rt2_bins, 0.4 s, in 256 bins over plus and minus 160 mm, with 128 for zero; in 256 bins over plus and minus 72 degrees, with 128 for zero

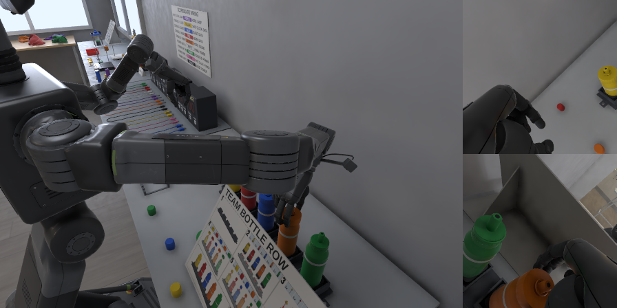R 420 -417 188, 0 0 -100, -100 -2 0, 52, tips 14 11 124, 24 77 126, 7 79 126, -10 40 66, -22 39 59. L 451 117 351, 0 0 -100, -91 42 0, 8, tips 15 -30 125, 15 -63 126, 6 -43 75, -10 -40 66, -22 -39 59. Base. Camera -47 -673 732, 57 60 -56, 72 -70 -1

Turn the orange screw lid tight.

0 128 128 128 128 128 53 167 131 161 119 126 115 125 128 112 123 128 128 126 129 129 125 128 128 128 128 128 128 234 128 128 128 128 128 128 128 128 128 128 128 128 128 128 128 128 128 128
